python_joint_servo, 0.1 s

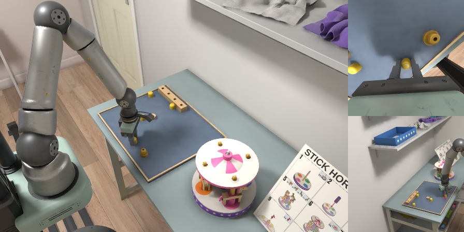R joints -47 35 -37 136 57 25 7, 378 84 804, 0 0 -100, -71 -70 0, 27. Torso joints 503. Camera 55 -749 1708, 40 63 -67, 83 -56 -3
arm.servo_j([-0.826, 0.620, -0.650, 2.373, 0.989, 0.433, 0.118])
arm.gripper.move(0.027)
torso.move(0.503)

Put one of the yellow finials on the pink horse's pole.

arm.gripper.move(0.000)
